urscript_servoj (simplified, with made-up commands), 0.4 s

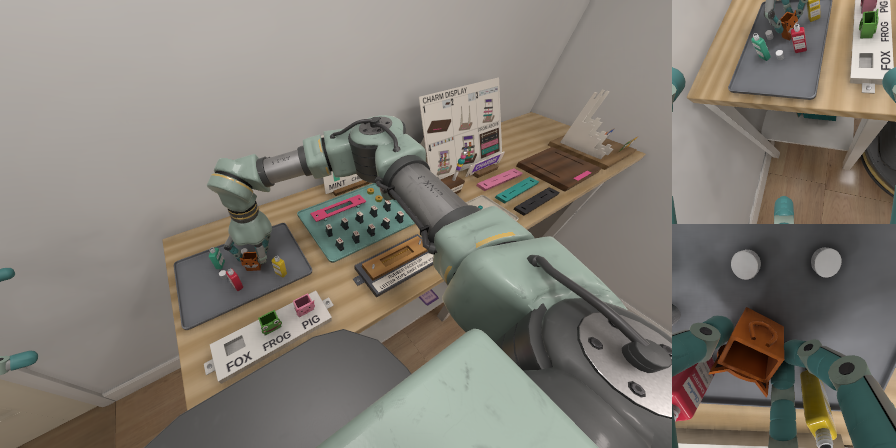R joints 89 19 -104 84 -116 90 -25, 539 -75 46, 0 0 -100, -45 -89 0, 26, tips 0 -48 146, 6 3 148, -7 3 148. L joints 37 75 -29 111 -79 72 -143, 450 284 213, 28 -77 -57, -86 -47 21, 142, tips 0 82 147, 71 -41 147, -71 -41 147. Torso joints 341. Base. Camera 95 -39 577, 60 -36 -72, -51 -86 0
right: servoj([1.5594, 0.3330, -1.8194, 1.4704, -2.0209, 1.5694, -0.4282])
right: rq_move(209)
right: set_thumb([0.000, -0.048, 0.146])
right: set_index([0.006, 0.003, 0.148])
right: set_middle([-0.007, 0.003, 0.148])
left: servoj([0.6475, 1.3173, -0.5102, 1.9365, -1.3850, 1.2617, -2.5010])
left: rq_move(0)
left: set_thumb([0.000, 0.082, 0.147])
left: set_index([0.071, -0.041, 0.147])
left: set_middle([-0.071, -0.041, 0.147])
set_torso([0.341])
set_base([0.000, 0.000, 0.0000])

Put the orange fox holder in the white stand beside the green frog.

right: servoj([1.6014, 0.3390, -1.8126, 1.4989, -2.0018, 1.6013, -0.4399])
right: rq_move(213)
right: set_thumb([0.000, -0.037, 0.145])
right: set_index([-0.010, -0.006, 0.137])
right: set_middle([0.010, -0.006, 0.137])
set_base([0.000, 0.000, -0.0002])
